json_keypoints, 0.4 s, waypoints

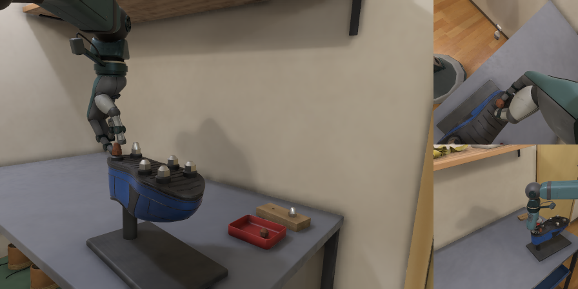R 345 430 217, 21 -56 -80, -27 75 -60, 13, tips 14 27 124, 16 66 126, 7 43 71. Base. Camera 209 -186 328, 51 84 -17, 86 -51 4
{"arm": {"points": [319.4, 497.7, 312.9, 349.1, 418.0, 226.6, 340.2, 442.7, 207.0], "thumb": [14.4, 27.0, 124.5], "index": [15.6, 66.0, 125.7], "middle": [6.8, 43.3, 70.5]}, "base": [0.0, 0.0, 0.000]}

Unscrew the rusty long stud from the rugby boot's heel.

{"arm": {"points": [319.9, 497.9, 311.3, 348.8, 421.5, 222.6, 342.1, 439.6, 208.1], "thumb": [14.9, 32.9, 124.5], "index": [15.6, 60.0, 125.7], "middle": [6.1, 43.7, 74.5]}}
